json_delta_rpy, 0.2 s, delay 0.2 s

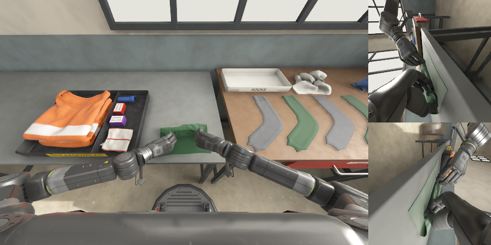R 390 -88 21, 82 0 -57, 0 100 0, 0, tips 18 53 119, 20 61 126, 4 48 122, -13 49 122, -28 52 109. L 366 91 20, 82 1 -57, -6 100 -7, 35, tips 15 -22 124, 21 -72 125, 4 -72 125, -12 -72 122, -28 -74 109. Base. Head 0 52. Camera 89 0 561, 58 0 -82, 0 -100 0

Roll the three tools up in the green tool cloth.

{"left": {"position": {"x": -4.5, "y": 0.4, "z": 2.8}, "rotation": {"roll": -0.1, "pitch": 0.6, "yaw": 0.0}}}
